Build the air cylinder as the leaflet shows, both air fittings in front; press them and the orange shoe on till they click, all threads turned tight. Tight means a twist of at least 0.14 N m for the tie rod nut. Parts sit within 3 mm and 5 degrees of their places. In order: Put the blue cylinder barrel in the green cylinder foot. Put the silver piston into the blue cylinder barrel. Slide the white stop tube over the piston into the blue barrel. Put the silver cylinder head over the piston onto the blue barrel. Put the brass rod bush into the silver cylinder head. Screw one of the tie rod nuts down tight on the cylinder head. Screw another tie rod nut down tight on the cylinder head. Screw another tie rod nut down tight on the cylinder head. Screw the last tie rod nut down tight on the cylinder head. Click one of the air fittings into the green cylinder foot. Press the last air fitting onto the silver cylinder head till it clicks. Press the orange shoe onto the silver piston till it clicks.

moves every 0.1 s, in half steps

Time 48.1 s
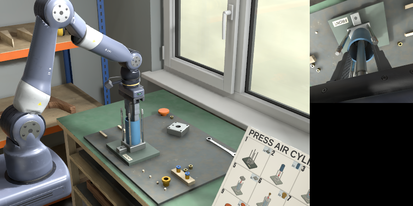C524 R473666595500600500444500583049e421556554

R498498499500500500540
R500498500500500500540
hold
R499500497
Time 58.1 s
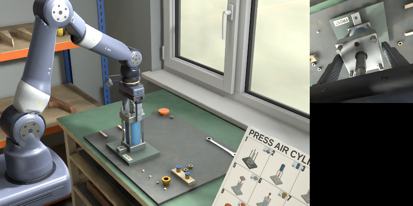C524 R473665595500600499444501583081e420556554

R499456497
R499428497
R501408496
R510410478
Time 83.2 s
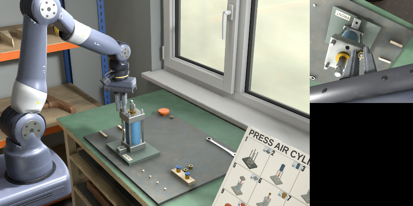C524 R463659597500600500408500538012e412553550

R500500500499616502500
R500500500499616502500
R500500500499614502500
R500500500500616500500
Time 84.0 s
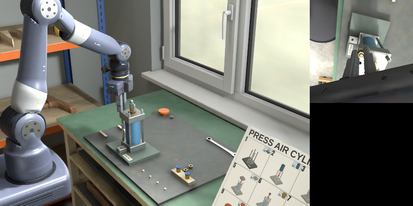C524 R463660597500600500555500584012e412553550

R500500500500616500500
R500500500500614500500
R501500498498614499500
R501500498497614501500
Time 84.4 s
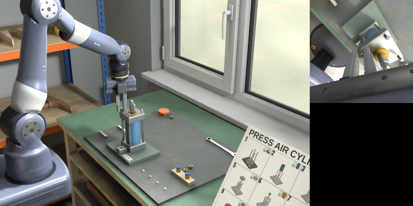C524 R463660597500600500599500513012e412553550

R500500500499614502500
R500500500500616500500
R500500500500590500500
R500500500500542500500
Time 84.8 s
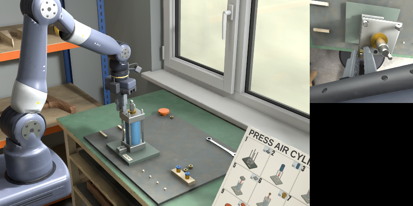C524 R463660597500600500583500444012e412553550

hold
hold
R500500500500500500510
R500500500500500500508
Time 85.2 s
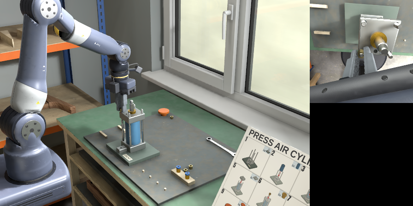C524 R463660597500600500582500442017e412553550

hold
R499498497
R499498497500492500500
R501500498500450500500
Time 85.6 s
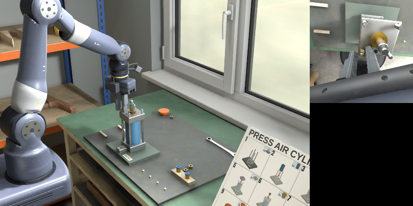C524 R463660597500600500586500449020e412553550

R501500498500408500500
R501498498500390500500
R499498497502386501500
R498500499502386501500
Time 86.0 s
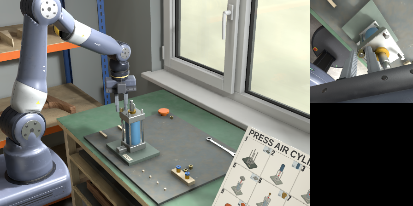C524 R463660597500600500596500529020e412553550

R501500498500386500500
R501500498500384500500
R500498500500384500500
R498498499502386501500
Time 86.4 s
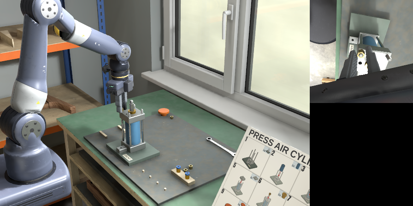C524 R463660597500600500539500592020e412553551

R499500497502386501500
R501500498500384500500
R501498498500386500500
R501498498502386501500
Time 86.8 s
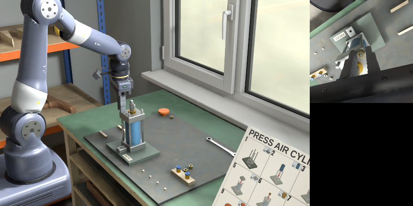C524 R463660597500600500455500589020e412553551

R499500497502386501500
R498500499501386498500
R500500500501386498500
R501498498500384500500
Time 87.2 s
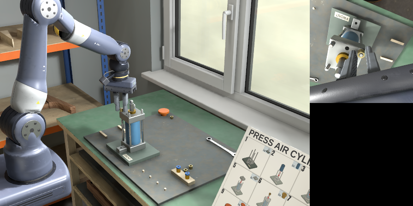C524 R463660597500600500403500523020e412553550

R501498498500386500500
R501500498502386501500
R498500499502386501500
R498500499500386500500
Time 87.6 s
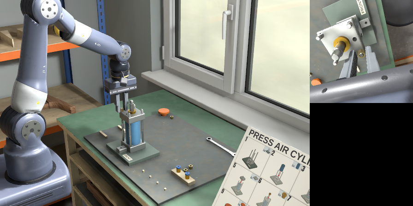C524 R463660597500600500420500440020e412553551

R501498498501386498500
R501498498501386498500
R499498497500394500500
R498500499500434500500
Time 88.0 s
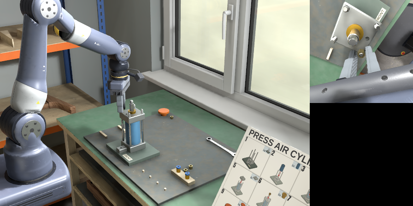C524 R463659597500600499487500401020e412553550

R501500498502476501500
R501500498
hold
R500500500500502500480
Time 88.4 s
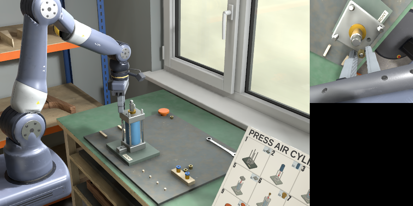C524 R463660597500600500492500400019e412553550

hold
hold
hold
R500498500500508500500
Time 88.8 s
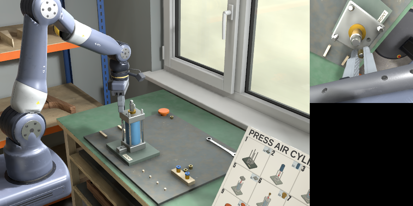C524 R463660597500600500490500400012e412553551

R500498500500548500500
R500498500500590500500
R500498500498610499500
R500498500498616499500
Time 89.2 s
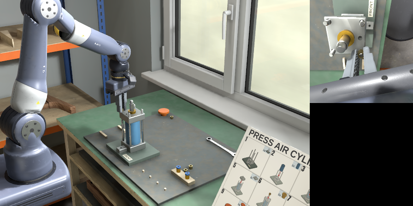C524 R463660597500600500431500428012e412553550

R500498500500616500500
R500498500500616500500
R500498500499616502500
R500498500499614502500
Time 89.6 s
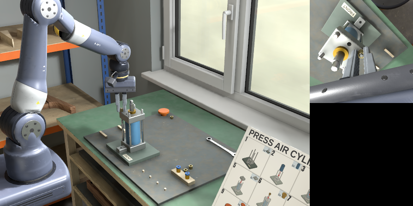C524 R463660597500600500400500508012e412553550

R500498500500616500500
R500498500500614500500
R500498500499616502500
R500498500500614500500
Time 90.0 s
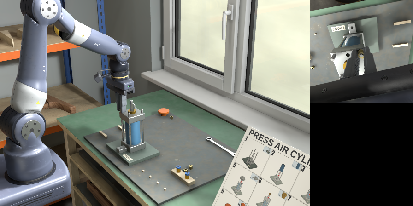C524 R463660597500600500442500582012e412553551

R500498500500614500500
R500498500500614500500
R500498500500614500500
R500498500500614500500
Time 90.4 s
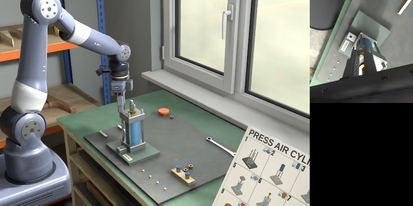C524 R463660597500600500525500597012e412553551

R500498500500614500500
R500498500500614500500
R501498498500614500500
R501498498500614500500
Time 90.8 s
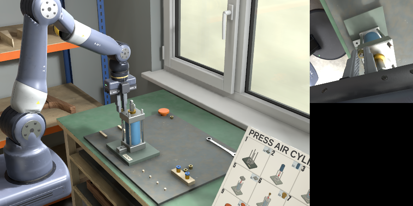C524 R463660597500600500590500543012e412553551

R501498498500616500500
R501498498500614500500
R500498500500614500500
R500498500499606502500
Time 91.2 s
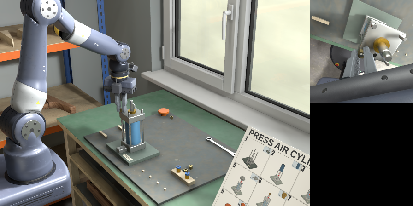C524 R463660597500600500591500459012e412553551

R500498500499566502500
R501498498500524500500
hold
hold
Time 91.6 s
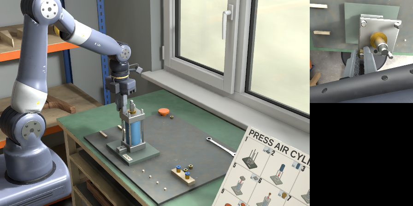C524 R463660597500600500581500442012e412553551

R500498500500498500510
R500498500500498500508
hold
R499500497
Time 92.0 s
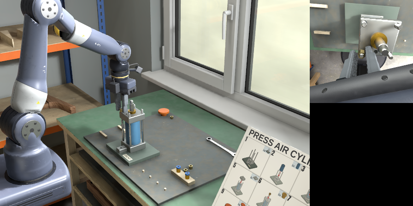C524 R463660597500600500582500443020e413553551

R499500497500492500500
R499500497500452500500
R501498498500410500500
R501498498502388501500
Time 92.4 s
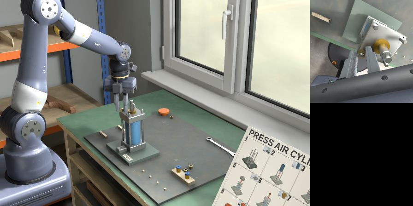C524 R463660597500600500599500485020e412553551

R498500499502386501500
R499500497501386498500
R501500498501386498500
R500498500500386500500
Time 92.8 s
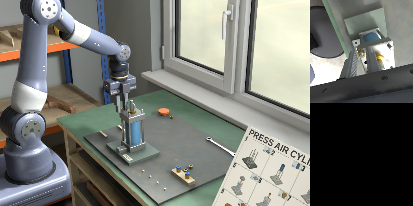C524 R463660597500600500575500567020e412553551

R500498500500384500500
R499500497502386501500
R499500497502386501500
R501500498500386500500
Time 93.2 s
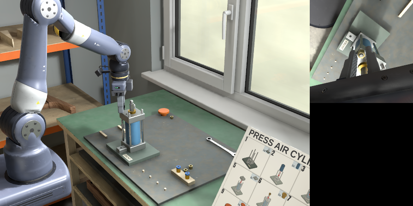C524 R463660597500600500497500600020e412553550

R501498498500386500500
R500498500500386500500
R500498500500386500500
R499500497500386500500
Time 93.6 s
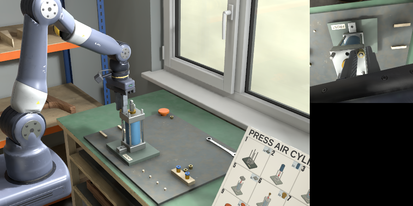C524 R463660597500600500422500562020e412553551

R499500497502384501500
R501500498502386501500
R501500498501386498500
R501498498501386498500
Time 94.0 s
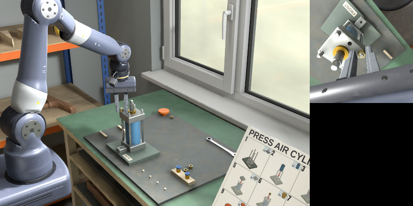C524 R463660597500600500402500480020e412553551

R498498499500384500500
R500500500500386500500
R501500498500386500500
R501498498502384501500
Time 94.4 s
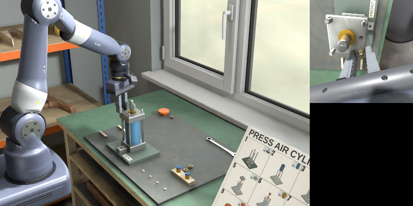C524 R463660597500600499453499412020e413553551

R498498499502392501500
R498498499501434498500
R501500498
R501500498
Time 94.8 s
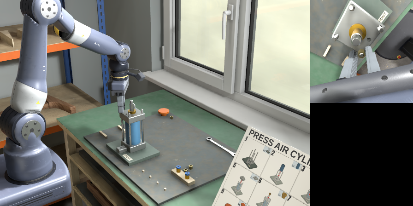C524 R463660597501600500491500400020e412553551

hold
R499498497500500500480
hold
hold
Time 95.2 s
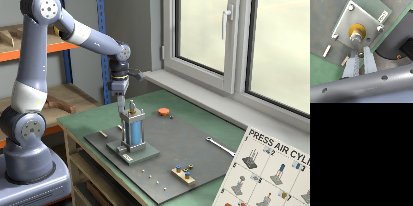C524 R463660597501600500491500400012e412553550

R500500500
R500500500500508500500
R500500500500548500500
R500500500499592502500
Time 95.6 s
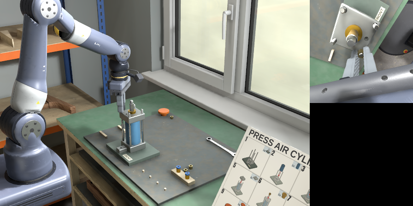C524 R463660597500600500466500406012e412553551

R500500500499610502500
R500500500500614500500
R500500500500616500500
R500500500500614500500
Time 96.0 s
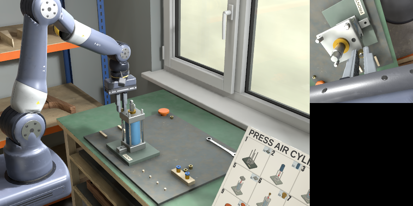C524 R463660597500600500406500465012e412553551

R500500500500614500500
R500500500500614500500
R500500500499614502500
R500500500499614502500
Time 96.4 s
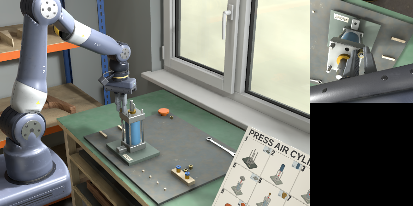C524 R463660597500600500413500549012e412553551

R500500500500614500500
R500500500500614500500
R500500500500616500500
R500500500500614500500
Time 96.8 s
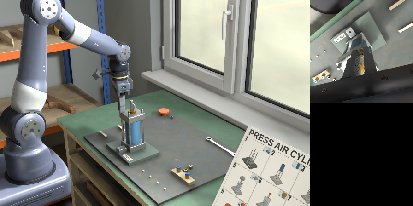C524 R463660597500600500481500598012e412553551

R500500500500612500500
R500500500499614502500
R500500500499616502500
R500500500500616500500
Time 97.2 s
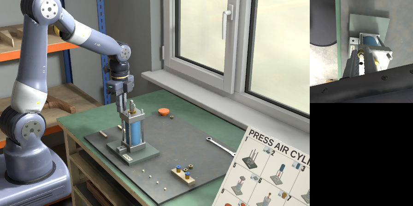C524 R463660597500600500563500578012e412553551

R500500500500614500500
R500500500500614500500
R500500500500614500500
R500500500499614502500
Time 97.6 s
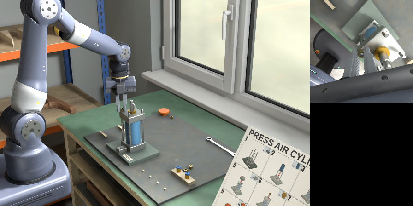C524 R463660597500600500600500502012e412553550

R500500500499614502500
R500500500498606499500
R500500500500566500500
R500500500500524500500
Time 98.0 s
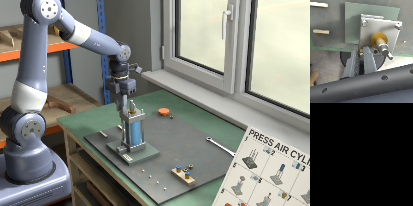C524 R463660597500600500582500443012e412553551

hold
hold
R500500500500500500510
R500500500500500500508
hold
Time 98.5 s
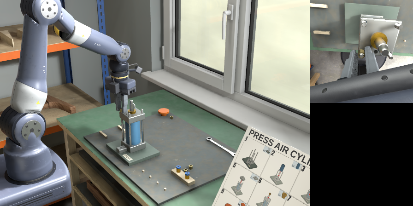C524 R463660597500600500582500443022e412553551

hold
R499498497500490500500
R499500497500452500500
R501500498500412500500
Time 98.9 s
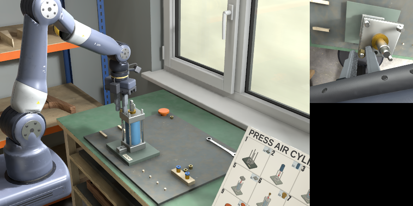C524 R463660597500600500590500456020e412553551

R501500498502394501500
R501498498502392501500
R499498497500390500500
R499498497500390500500
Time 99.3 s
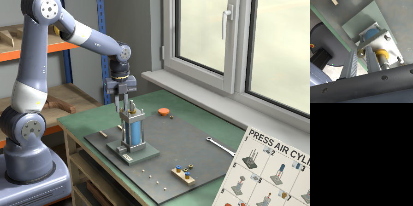C524 R463660597500600500593500536020e412553551

R500500500500390500500
R500500500502390501500
R501500498502390501500
R501498498500390500500
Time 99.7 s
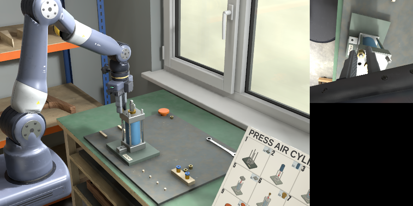C524 R463660597500600500535500594020e413553551

R499498497500392500500
R498500499502390501500
R501500498502390501500
R501500498501390498500
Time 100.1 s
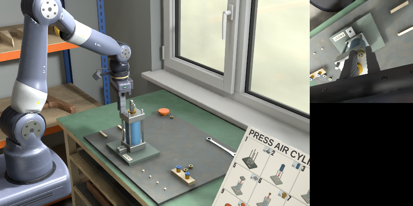C524 R463660597500600500454500589020e413553551

R501498498501390498500
R498498499500390500500
R498500499500390500500
R501500498500390500500
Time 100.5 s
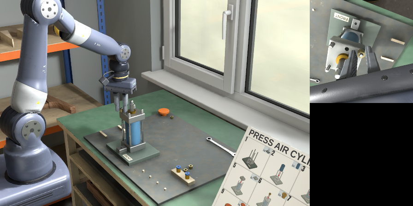C524 R463660597500600500403500525020e412553551

R501498498500390500500
R501500498502398501500
R498500499502436501500
R499500497500478500500
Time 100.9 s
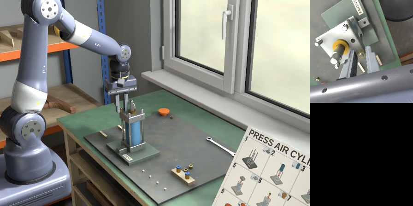C524 R463660597500600500409500458020e413553551

R501498498
hold
R500500500500500500480
hold
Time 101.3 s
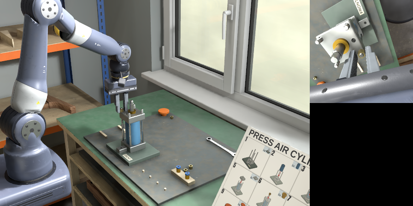C524 R463660597500600500410500456016e413553551

hold
R501498498
R501498498500508500500
R501498498500544500500
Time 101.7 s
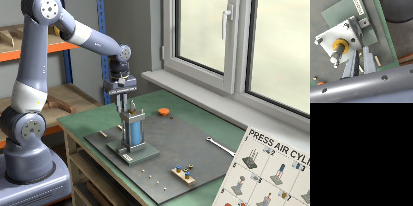C524 R463660597500600500409500459012e413553551

R501498498500584500500
R501498498500600500500
R501498498500604500500
R501498498500604500500
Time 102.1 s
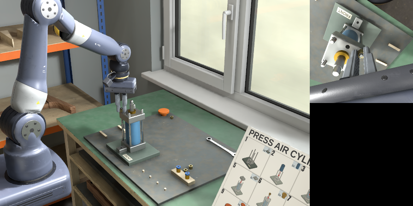C524 R463660597500600500404500527012e413553551

R501498498498604499500
R501498498499604502500
R499498497499604502500
R499498497500604500500
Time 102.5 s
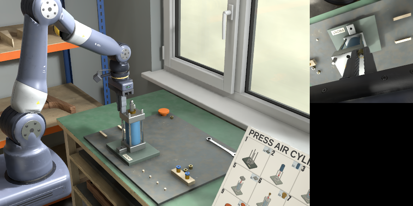C524 R463660597500600500452500588012e413553551

R498498499500602500500
R498498499500604500500
R500498500499604502500
R500498500499604502500
